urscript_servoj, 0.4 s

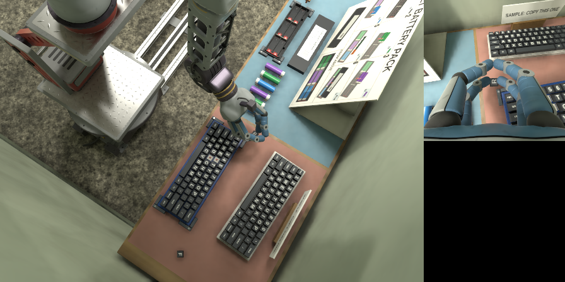R joints -2 51 133 10 -55 91, 756 -19 74, 77 -12 -63, -15 -99 1, 0, tips 18 -8 146, 18 6 146, -18 12 147, -18 -15 147. Torso joints 546. Camera 771 -305 926, -13 23 -97, 84 54 2
servoj([-0.0305, 0.8966, 2.3221, 0.1771, -0.9644, 1.5808])
rq_move(255)
set_thumb([0.018, -0.008, 0.146])
set_index([0.018, 0.006, 0.146])
set_middle([-0.018, 0.012, 0.147])
set_ring([-0.018, -0.015, 0.147])
set_torso([0.546])

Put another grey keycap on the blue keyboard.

servoj([-0.1128, 0.8991, 2.3019, 0.5453, -0.9422, 1.6021])
set_thumb([0.018, -0.007, 0.146])
set_index([0.018, 0.003, 0.146])
set_middle([-0.018, 0.009, 0.146])
set_ring([-0.018, -0.012, 0.146])
